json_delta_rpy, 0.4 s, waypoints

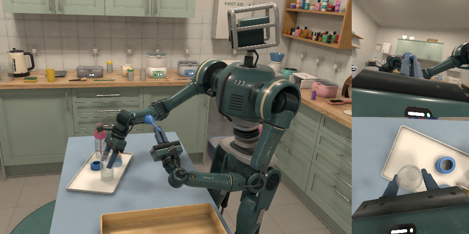R 606 -181 89, 43 0 -90, 2 -100 0, 57. L 453 -8 282, 0 -80 60, -100 0 0, 7. Base. Camera 990 1018 774, -48 -80 -35, -86 50 4

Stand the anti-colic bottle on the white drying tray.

{"right": {"position": {"x": -0.2, "y": 0.1, "z": -0.8}, "rotation": {"roll": -0.1, "pitch": -0.3, "yaw": 0.0}, "grip": 0.73}, "left": {"position": {"x": 0.2, "y": -0.1, "z": -0.1}, "grip": 0.00}, "base": {"forward": -0.1, "left": 0.1, "turn_left": 0.0}}
